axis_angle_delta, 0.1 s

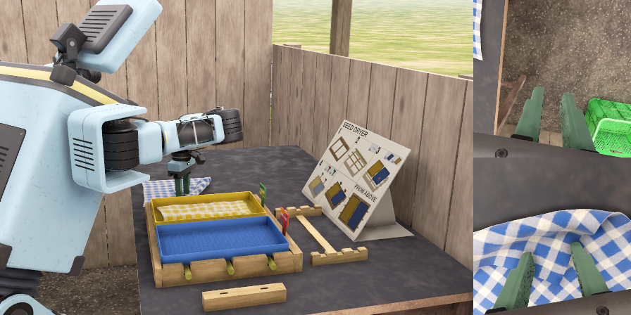R 513 -22 14, 1 -1 -100, -97 -25 -1, 41. L 381 277 196, 0 0 -100, -76 64 0, 20. Base. Camera -641 -1131 600, 76 58 -28, 61 -79 1

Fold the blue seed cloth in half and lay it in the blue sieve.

right position: 0.0 -0.1 -0.4; rotation: -0.17 0.94 -0.29 0.1; gripper: 3.1
left position: 0.1 0.0 0.0
base: 0.0 0.0 0.0
